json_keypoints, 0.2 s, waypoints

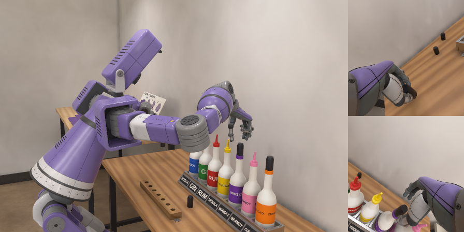R 524 -296 340, 0 0 -100, 100 1 0, 52, tips 15 13 124, 24 80 125, 7 80 125, -10 40 65. L 497 374 144, 0 0 -100, -99 11 0, 18, tips 14 -27 124, 24 -59 125, 7 -61 125, -10 -43 56. Base. Camera -275 -1291 703, 44 87 -22, 89 -45 2
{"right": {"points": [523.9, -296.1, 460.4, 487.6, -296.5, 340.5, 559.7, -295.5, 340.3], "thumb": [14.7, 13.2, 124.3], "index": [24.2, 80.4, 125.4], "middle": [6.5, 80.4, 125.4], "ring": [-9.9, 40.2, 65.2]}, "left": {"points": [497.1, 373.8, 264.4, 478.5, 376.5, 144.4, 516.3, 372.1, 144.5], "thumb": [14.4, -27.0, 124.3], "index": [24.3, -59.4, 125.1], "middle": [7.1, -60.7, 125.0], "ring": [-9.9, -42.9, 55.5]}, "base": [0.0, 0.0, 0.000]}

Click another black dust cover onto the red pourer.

{"right": {"points": [506.9, -277.1, 467.4, 470.7, -281.0, 347.4, 542.5, -273.1, 347.3], "thumb": [14.8, 13.9, 124.3], "index": [24.2, 80.5, 125.4], "middle": [6.6, 80.5, 125.3], "ring": [-9.9, 40.2, 66.2]}, "left": {"points": [490.2, 328.7, 295.4, 479.1, 330.1, 175.4, 501.9, 326.2, 175.5], "thumb": [18.2, -53.1, 115.2], "index": [21.8, -46.5, 120.3], "middle": [6.0, -48.8, 119.2], "ring": [-9.9, -42.2, 56.1]}, "base": [0.1, 0.0, 0.000]}
